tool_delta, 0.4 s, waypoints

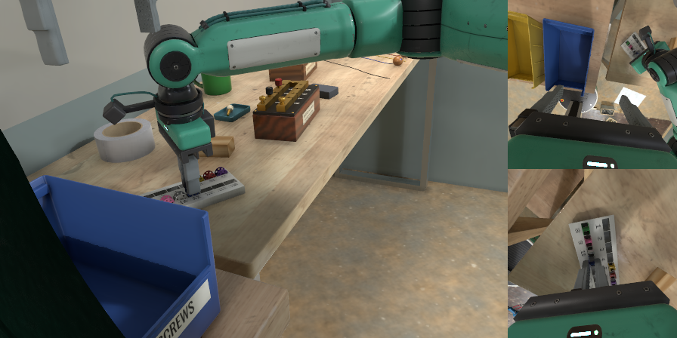R -135 352 646, -5 99 10, -45 -11 89, 11. L -143 73 433, 0 100 0, 48 0 88, 110. Camera 389, -4 46 89, 100 10 0

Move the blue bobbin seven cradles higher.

R501502508513500500497 L500500500500500500500
